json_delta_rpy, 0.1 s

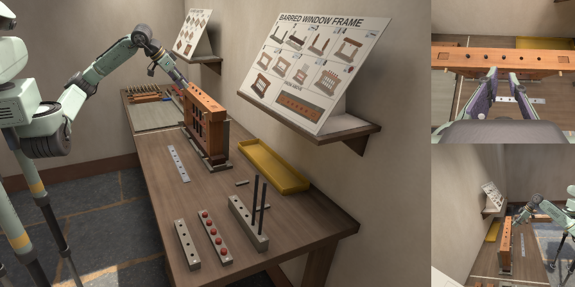R 730 192 322, 60 1 -80, 2 -100 1, 22. Base. Camera 444 -871 622, 33 81 -48, 93 -38 0

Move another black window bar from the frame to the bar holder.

{"arm": {"position": {"x": 9.6, "y": 0.6, "z": -1.7}, "rotation": {"roll": -0.3, "pitch": 4.2, "yaw": 0.5}}}
